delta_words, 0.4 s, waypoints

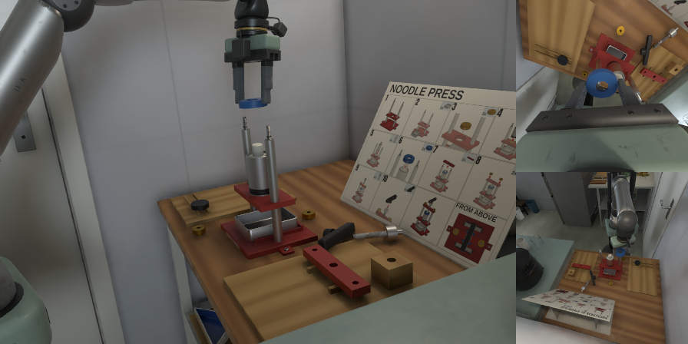R -23 119 915, -9 99 -13, 79 -1 -61, 58. Base. Camera 395, -3 29 96, 100 10 0

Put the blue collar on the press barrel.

R down 25 near 54 tipleft 1 close 10 B500500500
